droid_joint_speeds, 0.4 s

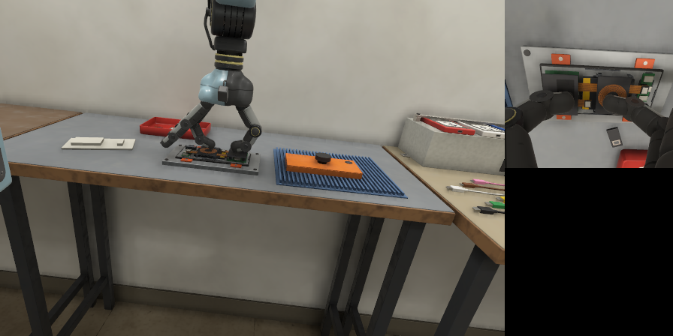R joints 70 42 41 115 138 -40 102, 524 -363 32, 0 1 -100, 25 97 1, 35, tips 0 -30 158, 30 121 160, 0 28 160, -30 125 157. Torso joints 474. Camera -128 -285 254, 90 -21 -37, -19 -98 10

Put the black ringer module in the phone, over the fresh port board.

[-0.14, 0.10, 0.11, -0.22, -0.07, -0.19, -0.15, 0.79, 0.000, 0.001, -0.001, 0.000, 0.000, 0.002, 0.000, -0.006, 0.001, 0.000, -0.001, -0.002, 0.003]
